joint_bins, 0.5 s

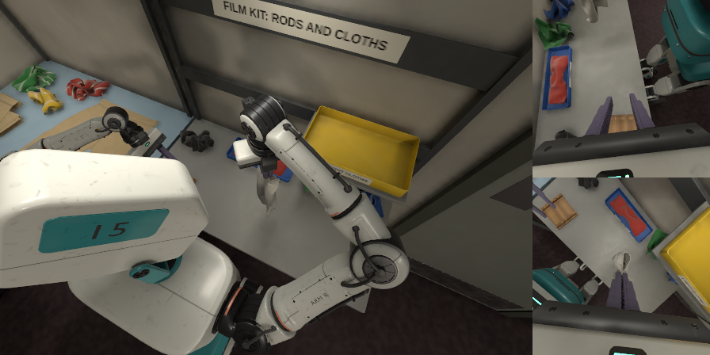R joints 138 32 -90 96 126 -103 31, 378 -115 410, 16 5 -99, 62 -78 6, 3. L joints 125 82 -110 123 -56 80 -50, 340 241 211, 0 -49 -87, -100 1 -1, 40. Torso joints 327. Base. Camera 77 -259 973, 44 22 -87, 43 -90 -1

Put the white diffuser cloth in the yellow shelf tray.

111 124 131 136 125 141 87 0 132 113 140 116 152 125 134 85 128 128 128 128
